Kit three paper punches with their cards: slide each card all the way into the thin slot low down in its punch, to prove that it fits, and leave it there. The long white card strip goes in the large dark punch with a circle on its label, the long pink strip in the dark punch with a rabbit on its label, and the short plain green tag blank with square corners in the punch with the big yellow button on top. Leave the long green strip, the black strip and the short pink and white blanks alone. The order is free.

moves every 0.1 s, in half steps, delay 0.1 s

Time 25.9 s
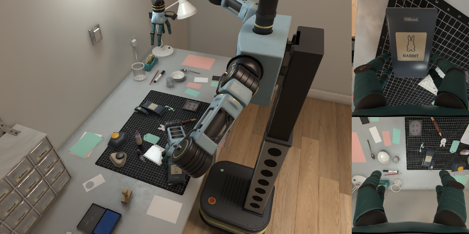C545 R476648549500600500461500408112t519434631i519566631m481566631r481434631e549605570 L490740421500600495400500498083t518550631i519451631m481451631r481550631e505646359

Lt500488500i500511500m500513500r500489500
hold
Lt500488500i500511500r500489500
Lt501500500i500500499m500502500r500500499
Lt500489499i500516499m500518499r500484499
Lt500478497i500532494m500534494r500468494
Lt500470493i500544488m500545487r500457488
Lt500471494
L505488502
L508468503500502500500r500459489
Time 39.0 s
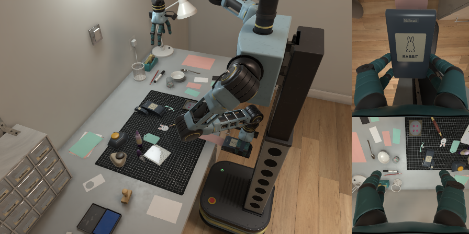C545 R476648549500600500461500408112t519434631i519566631m481566631r481434631e549605569 L571744446495600503544500590066t518541631i519459631m481459631r481541631e505676417

L475484512
L471484514
L471482514
L475480512
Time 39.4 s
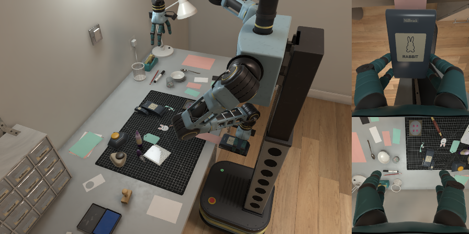C545 R476648549500600500461500408112t519434631i519566631m481566631r481434631e549605569 L568743448495600503544499590066t518541631i519459631m481459631r481541631e502674417

L484478508
L491478504
L498484501
hold
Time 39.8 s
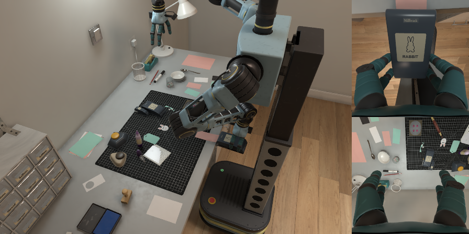C545 R476648549500600500461500408112t519434631i519566631m481566631r481434631e549605569 L565740450495600503544499590066t518541631i519459631m481459631r481541631e500672417

hold
hold
L478496509499498503500
L454496520
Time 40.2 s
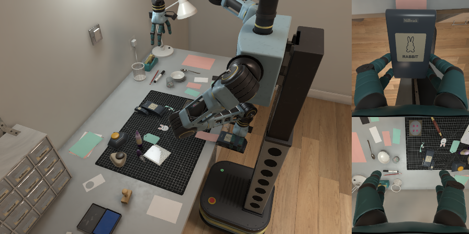C545 R476648549500600500461500408112t519434631i519566631m481566631r481434631e549605569 L564739450495600503544500590066t518541631i519459631m481459631r481541631e499672417

L428492535
L412486543
L406468545501500504500
L406448545505500507500
